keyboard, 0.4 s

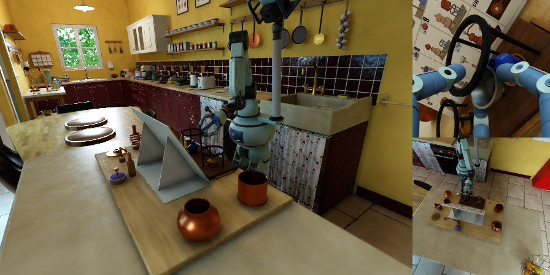R -35 340 1037, -75 41 -51, 35 91 21, 38, tips 0 -27 147, 23 13 146, -23 13 146. Base. Camera 477, -1 34 94, 100 4 0

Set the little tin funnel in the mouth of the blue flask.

> a26 f2 s17 x15
